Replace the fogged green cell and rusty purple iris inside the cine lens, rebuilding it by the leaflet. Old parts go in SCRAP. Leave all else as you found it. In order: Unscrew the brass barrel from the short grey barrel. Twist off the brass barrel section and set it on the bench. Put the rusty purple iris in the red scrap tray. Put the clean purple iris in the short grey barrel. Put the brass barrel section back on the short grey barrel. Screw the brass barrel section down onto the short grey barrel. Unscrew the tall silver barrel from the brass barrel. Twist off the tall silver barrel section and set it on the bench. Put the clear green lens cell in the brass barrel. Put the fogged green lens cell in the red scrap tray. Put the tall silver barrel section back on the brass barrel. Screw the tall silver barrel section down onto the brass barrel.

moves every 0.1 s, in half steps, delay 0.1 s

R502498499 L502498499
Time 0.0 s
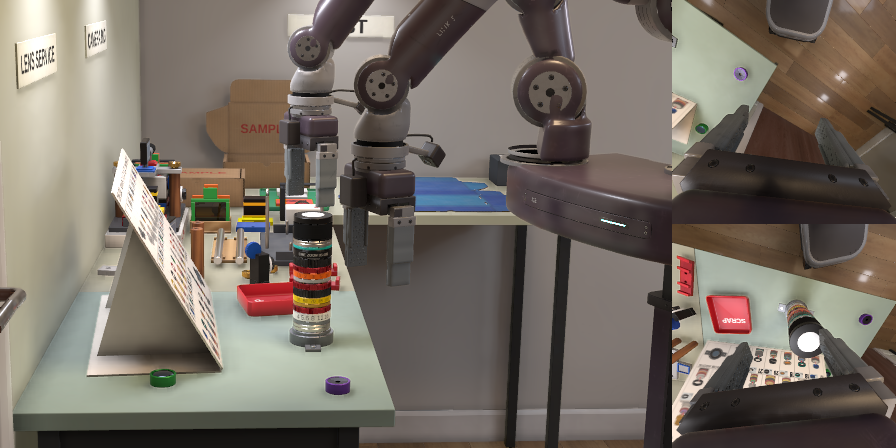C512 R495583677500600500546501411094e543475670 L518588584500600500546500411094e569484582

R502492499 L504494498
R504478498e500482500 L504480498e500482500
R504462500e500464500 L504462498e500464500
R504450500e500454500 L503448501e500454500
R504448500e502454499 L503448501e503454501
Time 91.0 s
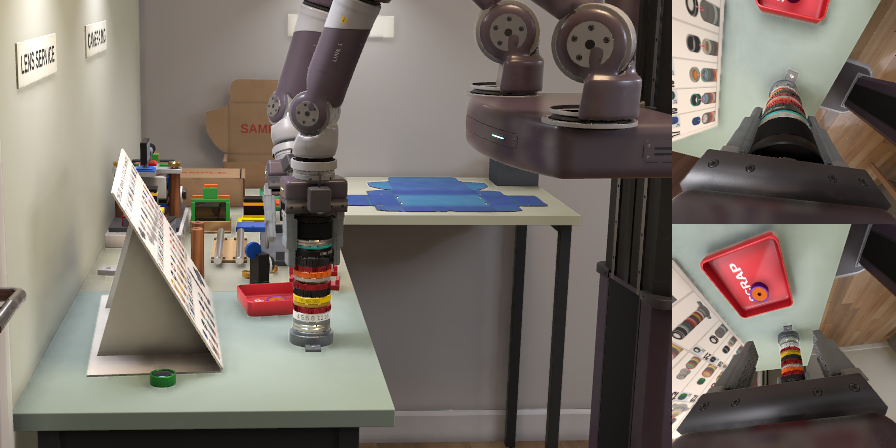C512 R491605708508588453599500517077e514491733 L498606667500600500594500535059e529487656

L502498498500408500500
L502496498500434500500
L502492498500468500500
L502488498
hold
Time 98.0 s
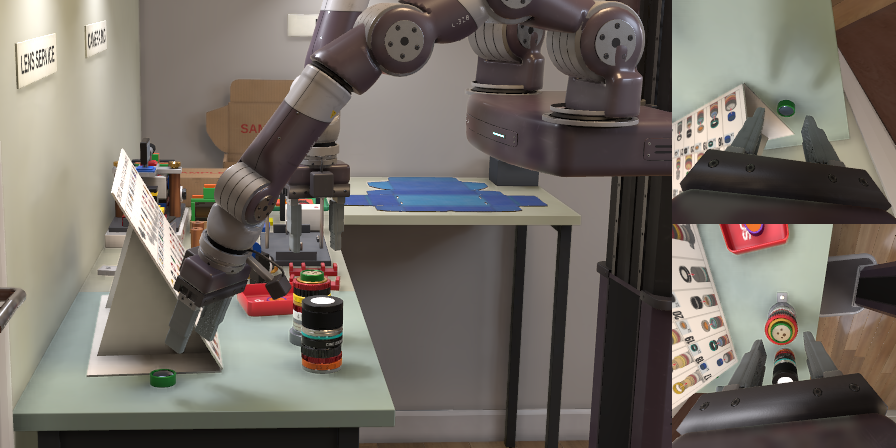C512 R498600667500600500597500526053e524481687 L456621614466591524444501417053e523517614

Re500502500 L477516504505526507500e490552488
L487510504503518505500
hold
hold
L502496502
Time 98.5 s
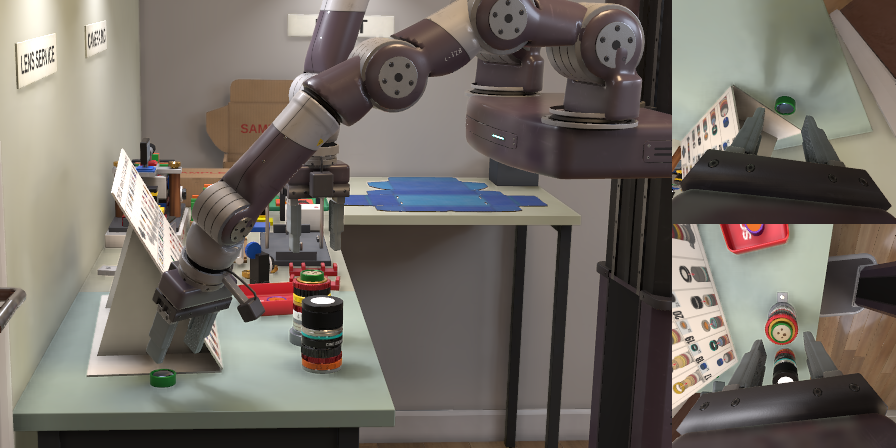C512 R497600667500600500597500526053e524481687 L451624614467589533430501429053e521528612

hold
hold
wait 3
L503496505
hold
hold
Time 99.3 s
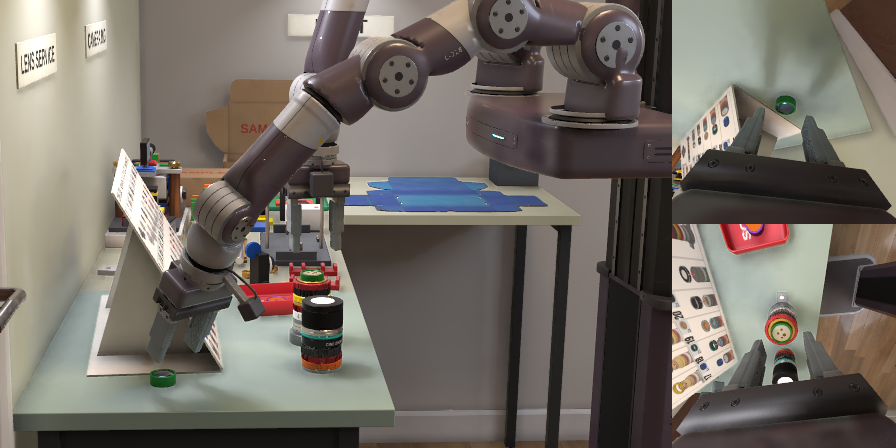C512 R498600667500600500597500526053e524481687 L451624615467589533430501428053e521528612

hold
R500512502500500500489 L495506507
R498528500 L488516514
R496544501 L482532521
R496548501 L480540525
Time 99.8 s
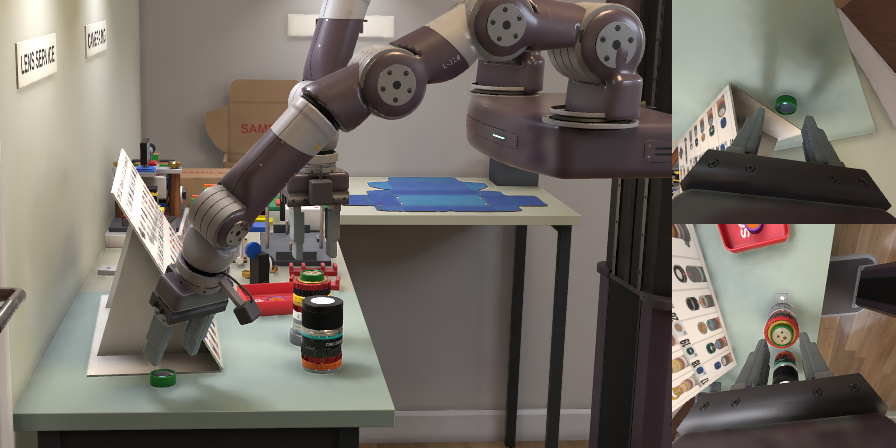C512 R497604667500600500597500526042e523483686 L449626616467589533430501429053e521531613

R500540502 L487536518
R502526500 L496524510500500502500
R502512500 L502510502
hold
hold
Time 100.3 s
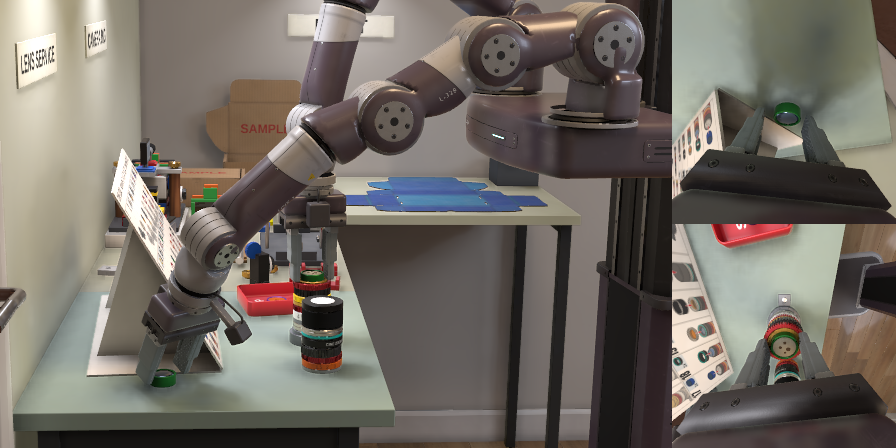C512 R496611667500600500597500526042e521491684 L447633619467589533430500429053e521543615

hold
L502498502500500500479
L502498502
hold
L502498500
hold
L502498500500500500497
